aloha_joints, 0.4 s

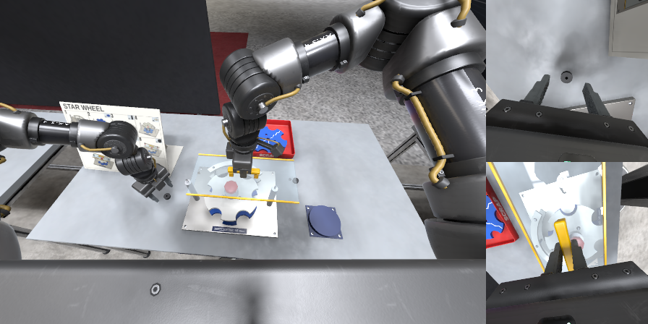R joints 111 0 -103 115 -70 14 120, 395 -2 214, 0 0 -100, -100 9 0, 18. L joints 94 47 -124 121 -61 -13 40, 406 322 42, 0 0 -100, 86 -51 0, 64. Torso joints 786. Base. Head 0 54. Camera 123 1 640, 58 0 -81, 0 -100 0
[1.644, 0.812, -2.171, 2.113, -1.066, -0.227, 0.693, 0.59, 1.940, -0.005, -1.795, 2.004, -1.214, 0.240, 2.096, 0.16, 0.786, 0.000, 0.000, 0.000, -0.001, 0.948]

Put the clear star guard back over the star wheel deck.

[1.644, 0.812, -2.171, 2.114, -1.066, -0.228, 0.694, 0.59, 1.934, -0.116, -1.776, 1.932, -1.211, 0.248, 2.140, 0.00, 0.786, 0.000, 0.000, 0.000, -0.001, 0.948]
